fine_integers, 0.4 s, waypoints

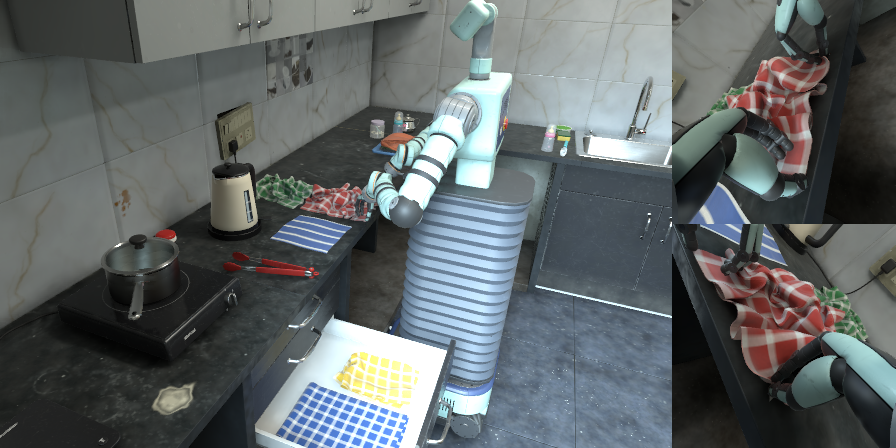R 332 -46 833, 0 0 -100, 90 44 0, 0, tips 12 35 103, 16 46 105, 4 46 104. L 321 124 836, 6 -6 -100, -77 64 -8, 28, tips 12 -19 104, 18 -60 105, 3 -59 105. Base. Camera -199 1626 1597, 34 -82 -45, -92 -40 2
33215,-4618,83251,16631,26617,-6,0,1250,3548,10332,1626,4640,10493,377,4595,10367,32144,12404,83622,-13218,28109,-1209,2836,1244,-1866,10414,1797,-5981,10514,331,-5941,10490,0,0,0

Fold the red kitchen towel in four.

33167,-4644,83139,16634,26618,-22,0,1705,6056,8950,1675,2735,9575,422,3942,10033,32139,12388,82721,-13211,28106,-1215,2838,1223,-1850,10413,1802,-6002,10518,332,-5984,10502,-4,1,1
